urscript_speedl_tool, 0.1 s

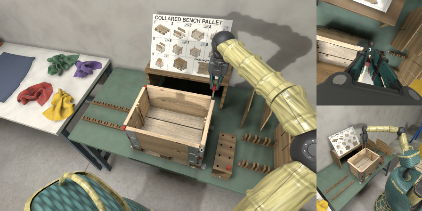R 199 704 641, -1 100 0, 94 0 -34, 14. Base. Camera 1062, -9 79 60, 99 11 0

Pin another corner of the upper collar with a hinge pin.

speedl(in_tool([-0.002, 0.009, 0.082, 0.00, 0.00, 0.00]), a=5)
rq_move(232)
set_base([0.000, 0.000, 0.00])
